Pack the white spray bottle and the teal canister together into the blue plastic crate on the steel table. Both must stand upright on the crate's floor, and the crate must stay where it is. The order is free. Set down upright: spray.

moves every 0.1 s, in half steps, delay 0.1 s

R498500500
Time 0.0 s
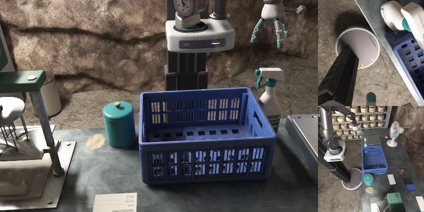C532 R597600510512599489414505449119t500431623i559534623m441534623e553513547

Rt500497499i503502499m497502499
Rt500487494i511506494m489506494
R496498498t500476485i521512485m479512485
Rt500472479i524514479m476514479
Rt500479481i519511480m481511480
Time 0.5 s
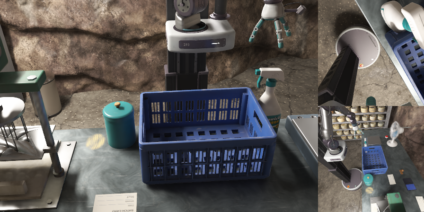C532 R597600510512599489414505449119t500414614i573542615m427542615e553513547

hold
hold
hold
R496500496t500499500i502501497m498501497
R485504481500506498500t500508507i492496507m508496507
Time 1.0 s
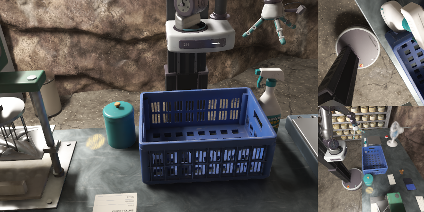C532 R597600510512599489414505449119t500399599i585549603m415549603e553513547

R471508462498514496500t500511509
R454512443496520496500t500508505i494497505m506497505
R439514430496526496500i499499500m501499500
R427516423494528496500t500499497
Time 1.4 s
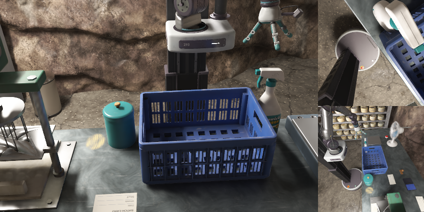C532 R590602501513598486409506459119t500412612i576544613m424544613e551514543

R420516421494530494500t500506503i510506489m490506489
R413516426492530497500t500509507i513507486m487507486
R407516432492530497500t500504502i509505490m491505490
R404516438492530497500t500512506i494497506m506497506
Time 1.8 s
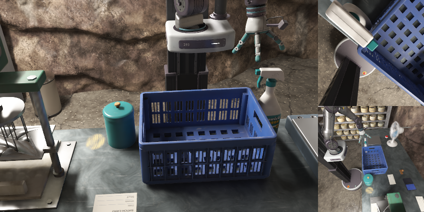C532 R577605487512597480403507477119t500416613i581547608m419547608e547515537

R400516443492528499500t500505504i492496507m508496507
R394516449492528499500t500502502i490494508m510494508
R393514455492530499500t500501501i496497502m504497502
R389514462492530499500t500503502i498499500m502499500
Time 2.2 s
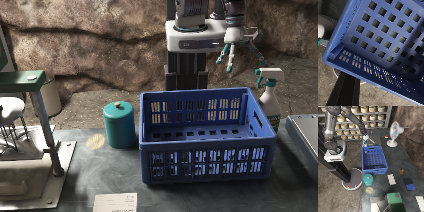C532 R555609473507596471400508500119t500423618i575544613m425544613e538517530

R388516468492528501500t500503502i494496504m506496504
R386516476492528501500i491495506m509495506
R384516482492528501500i491495506m509495506
R385514488492528503500i494497504m506497504
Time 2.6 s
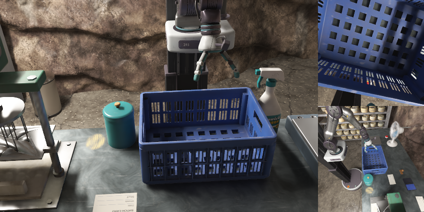C532 R532613467501594465403509521119t500425620i569540617m431540617e530519526

R383514494492526503500t500506502i490494505m510494505
R384514502492526503500t500519505i474485508m526485508
R384514508494528502500t500503501i494497503m506497503
R385516514494528502500t500494498i507504498m493504498
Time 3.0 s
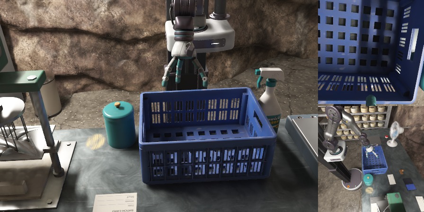C532 R512616465493592462408509537119t500432622i558533622m442533622e522520525

R385516520492526505500
R388514528492526505500
R390514534494526504500
R390514538494526504500
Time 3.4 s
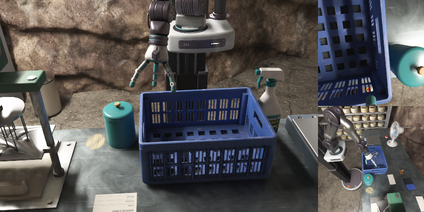C532 R489619469483590460417509554119t500427621i563537621m437537621e512523524

R393514541494526504500
R401512547494526504500
R411512548496522504500
R431510541498518504500
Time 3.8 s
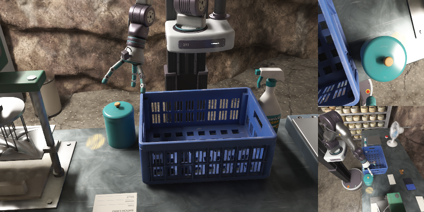C532 R466622478472588461430509571119t500426620i564537621m436537621e500526527

R452506529498512504500
R475502518498506502500
hold
hold
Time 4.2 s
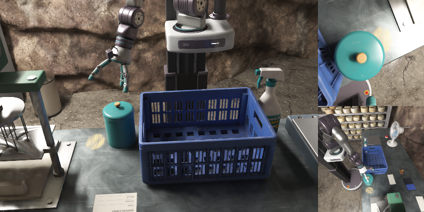C532 R457624483468587462435509575119t500426620i564537621m436537621e496527528

R498500502
hold
hold
hold
R498500502500500500500
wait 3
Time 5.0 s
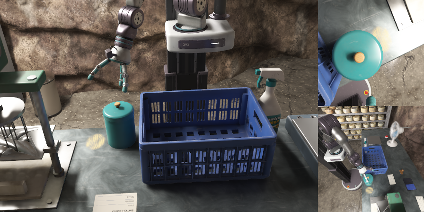C532 R457624483467587462435508576119t500426620i564537621m436537621e496527529

R500506500502494502500
R502514500504488506500
R502522500507480510500
R502530500509474511500
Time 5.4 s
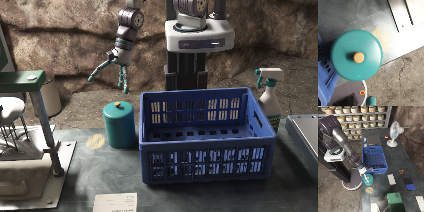C532 R457627483467587462428504570119t500426620i564537621m436537621e495528527

R502534500511472511500
R502534500511470511500
R502534500511470513500
R504534500511470513500
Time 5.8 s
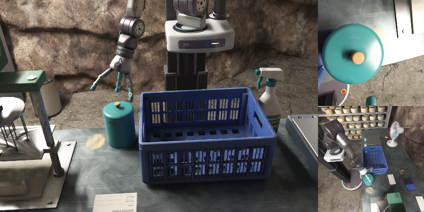C532 R457634483468587462415491552119t500426620i564537621m436537621e492533524

R504536500511470513500
R502538500511470513500
R504552500509474511500
R506564500509478509500
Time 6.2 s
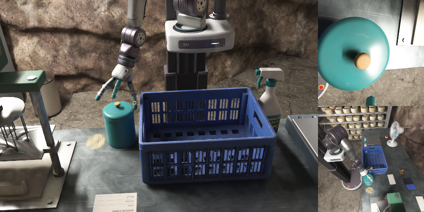C532 R458643482468587462407480532119t500426620i564537621m436537621e489541520

R504564502504486506500
R504556502502494502500
R504544502
R504532500
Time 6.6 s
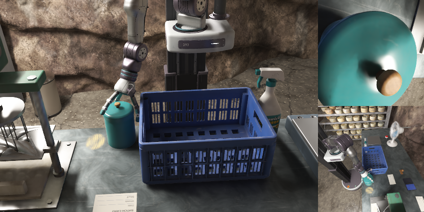C532 R459656482468587462406477525119t500426620i564537621m436537621e486551515

R502516500
R500504502
R500500502
hold
hold
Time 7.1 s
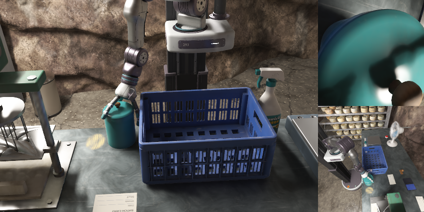C532 R459658482468587462406477525119t500426620i564537621m436537621e486553514

hold
Rt500507503i493496503m507496503
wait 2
Rt500497499i501500500m504498501
Rm504497500
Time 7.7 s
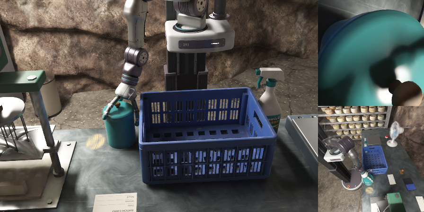C532 R459658482468587462406477525119t500432623i561535622m442534623e486553514

hold
Rm504498500
Rm504498500
Rm504498500
Rt500505502i497498501m501500500
Rt500515505i484491505m514492502
Rt500526506i470483506m527484501
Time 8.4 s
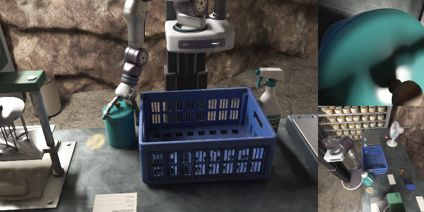C532 R459658482468587462406477525119t500430622i561535622m448530623e486553514

Rt500529504i461477504m538478497
Rt500522502i459477503m538478496
Ri459478503m538479496
Rt500520502i459479503m538480496
Ri460480503m539480496
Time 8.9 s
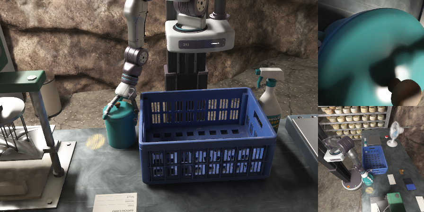C532 R459658483468587462406476525110t500440625i559534623m450529624e486553515

Ri460480503m539480496
Ri459481503m539481496
R502494500i459481503m539481496
R502478500i459482503m539482496
R502462498i458482503m540482496
R502454500i458482503m540483496
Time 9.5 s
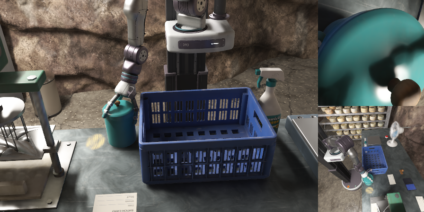C532 R459654482468587462406477525110t500439625i558534623m450529624e487549516

R502462502i458483503m540483496
R500480502i458484503m541483496
Ri458484503m541484496
Rt500520503i457485503m541484496
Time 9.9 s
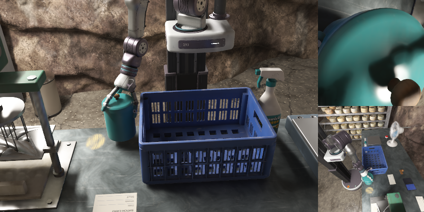C532 R459649482468587462406477525110t500439625i558534623m450529624e488545517

Rt500519502i457485502m542484495
R500486502i457485502m542484495
R500464502i457485502m542484495
R500438502t500518503i457486503m543484495
R502416502i457486503m543484495
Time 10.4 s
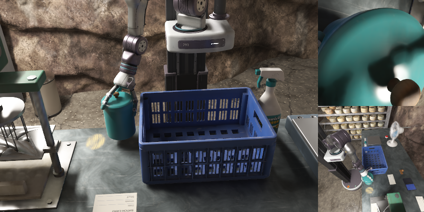C532 R459644482468587462406477525110t500439625i558534623m450529624e490539520

R502402500i457486503m543484495
R500396500t500518502i457486502m542485495
R504394498500498500500t500517502i456486502m542485495
R514396493500496500500i456486502m543485495
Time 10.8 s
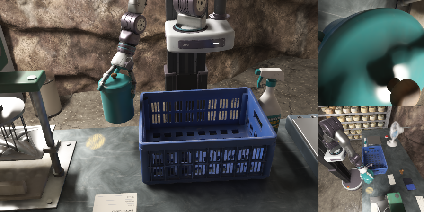C532 R459623482468587462406477525110t500439625i558533623m451528624e499524530

R535410484500490500500i456487503m543485495
R560432470500482500500i456487502m544485494
R579458458500476500500t500516503i456487502m544485495
R591482452498472500500i456487502m544485495
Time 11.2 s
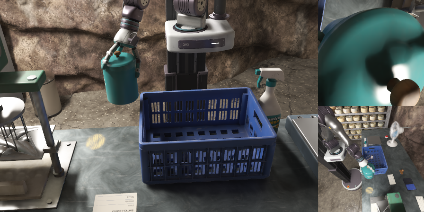C532 R469606478472587459404477515110t500438625i558533623m451528624e509517535

R597496449498472500500i456487502m544485494
R597502449500470500500t500515503i455487502m543486495
R597504449500470500500i455487502m544486494
R599510451500472500500i455487502m544485494
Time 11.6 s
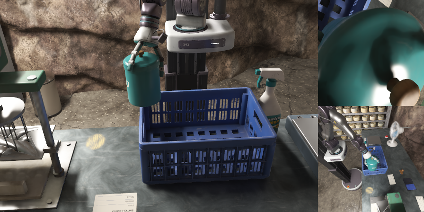C532 R488605467481587454403476495110t500438625i558533623m451528624e516517532

R593528455500474498500i455487502m545485494
R579552460500478498500t500515503i454487502m544486494
R560578470498484500500i454488501m544486494
R535596484498490500500i454488501m543487494
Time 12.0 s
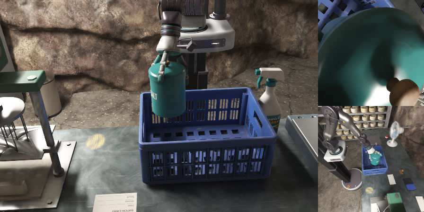C532 R504611459489587452405476480110t500437625i558533623m452528624e520520525

R518604495t500514503i455488502m544486494
R508606501i455488502m544487494
R502602504i455489502m545486494
R500596504i455489502m545486494
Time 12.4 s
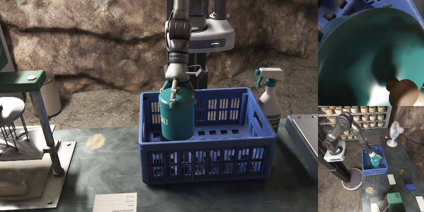C532 R509635456491587451406476476110t500437624i557533623m452528625e519537508

R500580504t500514503i455489502m544487494
R500556504i454489501m543488494
R500538504500500500500t500513502i454489501m543488494
R498528504i454489502m544487494
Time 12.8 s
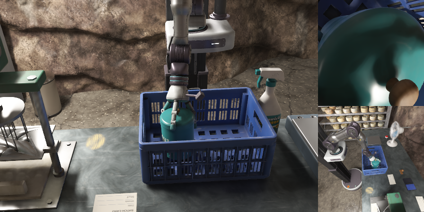C532 R510651456491587451406476476110t500437624i557533623m452528625e518548502

R498518504i454489502m544487494
Ri455489501m545487493
Ri454489502m544487494
Ri454489501m544488493
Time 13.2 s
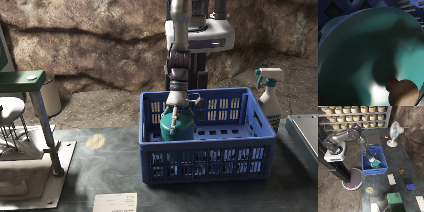C532 R509654457491587451406476475110t500436624i557533623m452528625e517550501

Ri454489502m544488494
Rt500507502i478492505m522491501
R502504500t500501500i500500501m500500501
Rt500498500i502501500m498501500
Rt500496500i503501499m497502500
Rt500489497i507504495m488507497
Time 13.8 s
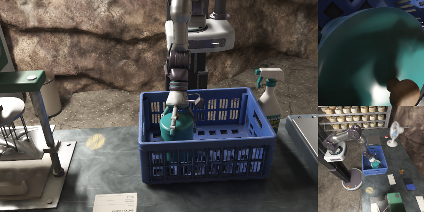C532 R509654457491587451406476475116t500435623i560535623m449529625e517550501

Rt500489496i508505494m485508496
R500498502t500491495i506503496m489506496
Rt500498498i499500500
Rt500501500
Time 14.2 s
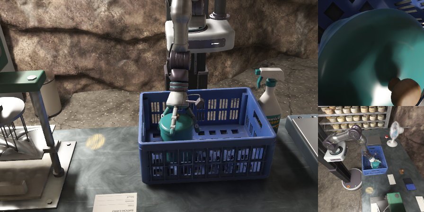C532 R509655457491587451406476475119t500423619i567539618m436537621e517550501

Rt500503501
hold
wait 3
R498478502
R498454502
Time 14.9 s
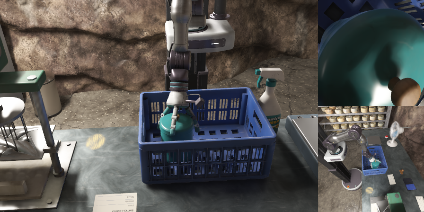C532 R510655457491587451406476476119t500426620i564537620m436537620e518550501

R498428502
R498410502
R498396500
R500390500t500505503i497498503m506496503
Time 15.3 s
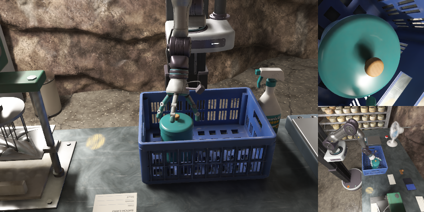C532 R510638457491587451406476476119t500426620i564537620m436537620e519534510

R510388501500498498500t500511504i491495504m512493503
R524392502498498498500t500510502i491495503
R546404503496494496500t500508501i490494502m506497501
R571422505496492494500t500504500i495497500m503498500
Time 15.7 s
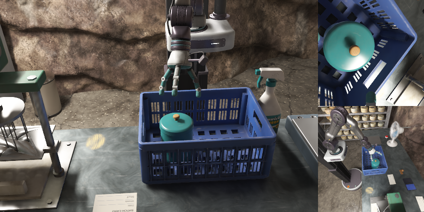C532 R513614457493586450406477475114t500436623i556533623m446531623e524520524

R591446510493490492500i497498500
R603466515493488490500t500499501i496498501m504497501
R608478523493486490500t500511503i482490502m518489502
R610486528493486488500t500502501i496498501m504498501
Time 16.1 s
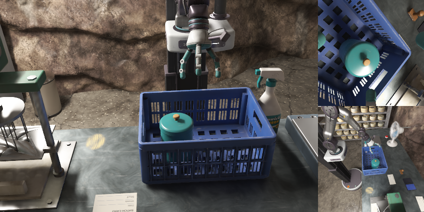C532 R533603459501584446407481468106t500438624i551529624m450529624e532515532

R609490537493486486500t500512501i486492501m513492501
R607492543495484486500t500496498i509505498m490506498
R606494551495484486500i509505498
R604496557495484484500t500493498
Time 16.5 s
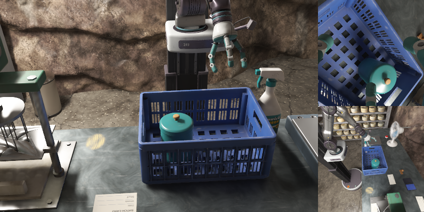C532 R553601466513581443409486460085t500447625i541524625m459524625e537513537

R600500561497484484500
R595504568499484484500
R587506570499484484500
R577510569499484484500
